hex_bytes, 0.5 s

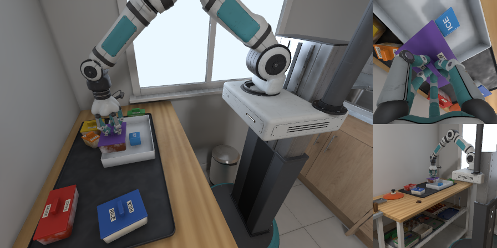R -310 411 579, 0 100 -1, 26 0 -96, 25, tips 0 -30 145, 12 -5 146, 12 12 145, -11 10 145, -11 -5 146. Base. Camera 1428, 0 55 84, 100 -1 0

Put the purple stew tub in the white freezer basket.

7FB7F089E7F381B7EDEF2800800800800800800800800800800800800800800800800800800
